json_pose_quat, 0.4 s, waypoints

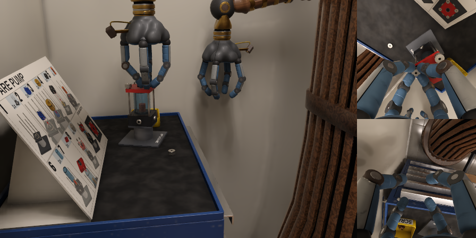R 200 -330 104, 0 0 -100, 54 84 0, 62, tips 0 -40 179, 41 0 179, -1 41 178, -40 0 179. L 462 -143 189, 0 0 -100, 99 -13 0, 13, tips 0 15 178, 17 0 178, 1 -17 179, -16 0 178. Base. Camera 490 804 382, -11 -94 -31, -99 13 -2
{"right": {"position": [0.200, -0.330, 0.104], "rotation": [0.000, 0.281, 0.960, 0.000], "gripper": 0.062, "thumb": [0.000, -0.040, 0.179], "index": [0.041, 0.000, 0.179], "middle": [-0.001, 0.041, 0.178], "ring": [-0.040, 0.000, 0.179]}, "left": {"position": [0.462, -0.143, 0.189], "rotation": [0.001, 0.753, 0.658, 0.000], "gripper": 0.013, "thumb": [0.000, 0.015, 0.178], "index": [0.017, 0.000, 0.178], "middle": [0.001, -0.017, 0.179], "ring": [-0.016, 0.000, 0.178]}, "base": [0.000, 0.000, 0.000]}

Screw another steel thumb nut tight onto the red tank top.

{"right": {"thumb": [0.000, -0.041, 0.179]}, "left": {"position": [0.462, -0.143, 0.188], "rotation": [0.000, 0.933, 0.359, 0.000], "thumb": [0.000, 0.016, 0.178], "middle": [0.000, -0.017, 0.179], "ring": [-0.017, 0.000, 0.178]}}
